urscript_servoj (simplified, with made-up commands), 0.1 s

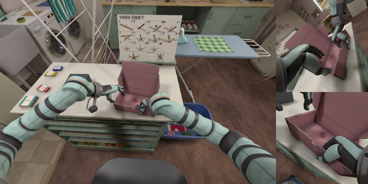R joints 39 26 -51 111 57 -95 106, 402 15 14, -22 38 -90, 97 5 -22, 0, tips 14 29 104, 16 40 103, 3 39 101. L joints 27 49 -27 125 75 -71 25, 428 125 103, 13 -18 -97, -63 74 -23, 45, tips 13 -10 104, 18 -68 106, 4 -68 105. Torso joints 289. Base. Camera 112 5 551, 62 4 -78, 6 -100 0
right: servoj([0.6775, 0.4476, -0.8950, 1.9448, 0.9877, -1.6498, 1.8438])
right: rq_move(255)
right: set_thumb([0.014, 0.029, 0.104])
right: set_index([0.016, 0.040, 0.103])
right: set_middle([0.003, 0.039, 0.101])
left: servoj([0.4790, 0.8548, -0.4726, 2.1830, 1.3062, -1.2350, 0.4420])
left: rq_move(112)
left: set_thumb([0.013, -0.010, 0.104])
left: set_index([0.018, -0.068, 0.106])
left: set_middle([0.004, -0.068, 0.105])
set_torso([0.289])
set_base([0.000, 0.000, 0.0000])

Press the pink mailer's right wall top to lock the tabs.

right: servoj([0.6804, 0.4516, -0.8856, 1.9504, 1.0092, -1.6509, 1.8447])
right: set_thumb([0.014, 0.027, 0.104])
right: set_index([0.016, 0.041, 0.103])
right: set_middle([0.003, 0.040, 0.101])
left: set_thumb([0.012, -0.010, 0.104])
set_base([0.000, 0.000, -0.0002])
